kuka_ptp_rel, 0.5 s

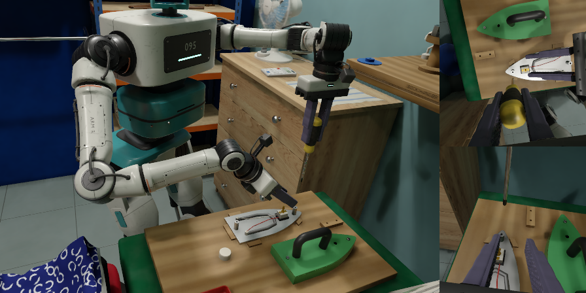R joints 36 31 -51 104 -126 54 -8, 513 2 829, 39 64 -66, 86 -52 0, 41. L joints 95 15 -80 72 -89 103 26, 525 64 1002, 0 0 -100, -53 -85 0, 29. Torso joints 341. Base. Camera 762 -738 1395, -48 73 -49, 81 58 7

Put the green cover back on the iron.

R: PTP_REL {A1 9.31, A2 -0.11, A3 4.10, A4 -18.50, A5 17.28, A6 1.79, A7 -19.14}
R: GRIP(45.8)
L: PTP_REL {A1 0.01, A2 0.04, A3 0.01, A4 0.10, A5 0.01, A6 0.01, A7 0.05}
L: GRIP(0.0)
